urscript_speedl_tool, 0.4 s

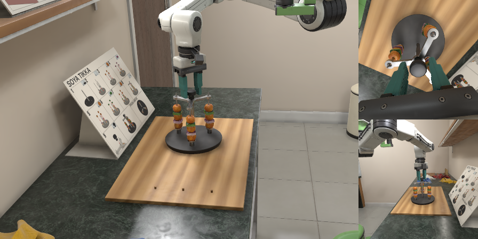R 10 483 1300, 0 100 0, -87 0 -48, 42. Base. Camera 1494, -2 41 91, 100 6 0

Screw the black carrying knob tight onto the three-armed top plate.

speedl(in_tool([0.000, 0.000, 0.000, 0.00, 0.01, -1.95]), a=5)
rq_move(249)
set_base([0.000, 0.000, 0.000])
